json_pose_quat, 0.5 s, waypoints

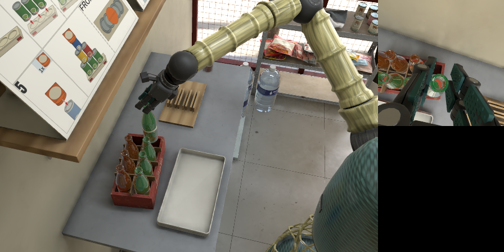R 848 -80 320, 58 6 -81, 10 -99 -1, 27. Camera 468 631 1167, 19 -60 -77, -95 -30 0
{"arm": {"position": [0.848, -0.080, 0.320], "rotation": [0.019, -0.951, -0.047, -0.305], "gripper": 0.027}}

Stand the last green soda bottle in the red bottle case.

{"arm": {"position": [0.848, -0.080, 0.260], "gripper": 0.000}}
